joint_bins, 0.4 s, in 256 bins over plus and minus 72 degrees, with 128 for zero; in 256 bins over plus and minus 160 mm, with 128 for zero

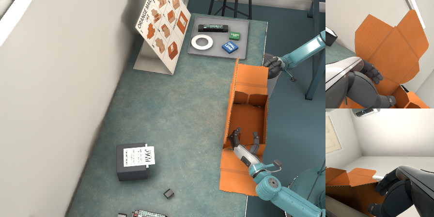R joints 29 62 -61 80 34 80 19, 464 -283 837, 63 77 -9, -1 12 99, 30, tips 15 25 124, 21 69 125, 4 71 125. L joints 17 22 -12 108 95 -40 14, 507 75 886, -2 -100 -8, -99 4 -15, 45, tips 22 -19 125, 21 -79 125, 6 -79 126. Torso joints 204. Base. Camera 577 889 2114, 18 -57 -80, -97 -23 -5

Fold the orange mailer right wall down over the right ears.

140 130 128 141 123 111 137 114 128 124 128 128 131 128 128 134 128 128 128 128 128 128 128 128 131 128 128 128 128 128 128 128 128 128 128 128 128 128
